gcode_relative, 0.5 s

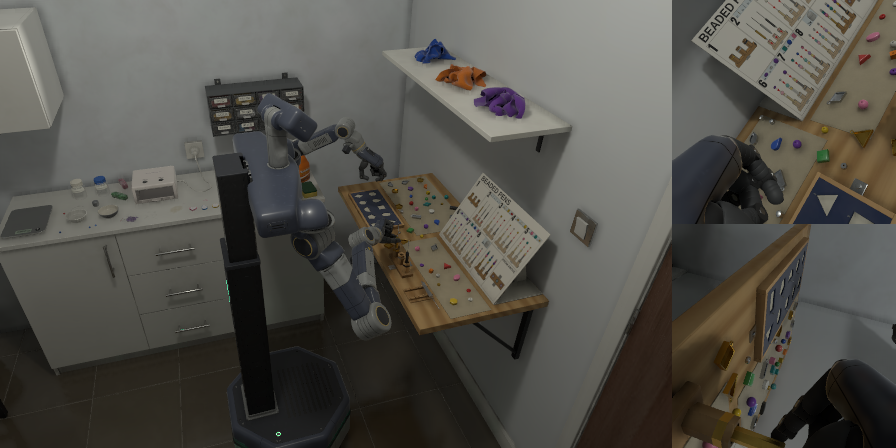R 449 15 956, 88 0 -48, 1 100 1, 2, tips 14 34 125, 16 58 127, 7 45 63, -10 43 56, -22 42 51. L 441 260 1064, 0 0 -100, -87 50 0, 13, tips 17 -27 107, 17 -67 108, 6 -43 74, -10 -40 66, -21 -39 59. Base. Camera -193 -1367 2062, 24 79 -57, 96 -29 0

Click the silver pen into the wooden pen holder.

T1 G91 G1 X0.4 Y-0.2 Z0.3 A0.0 B0.0 C0.0 S9.7
T1 M100 (thumb) 0.8 -3.7 0.1
T1 M100 (index) -1.2 6.2 -0.9
T1 M100 (middle) -0.4 -1.1 7.1
T1 M100 (ring) 0.4 -1.5 6.7
T1 M100 (little) -0.3 -1.6 4.2
T2 G91 G1 X0.0 Y0.0 Z0.0 A0.0 B0.0 C0.0 S12.6
